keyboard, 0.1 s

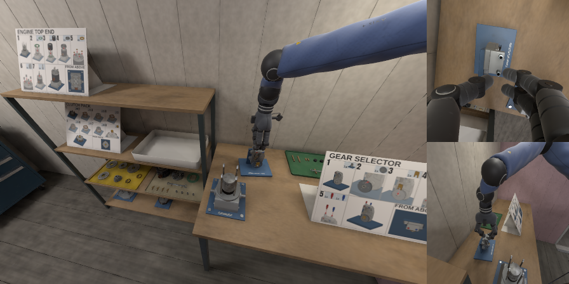R 211 438 542, -1 100 0, 5 0 -100, 13, tips 0 -19 176, 15 17 178, -15 17 178. Base. Camera 1452, 0 62 79, 100 0 0

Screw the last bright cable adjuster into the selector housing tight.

> d1 s1 q11
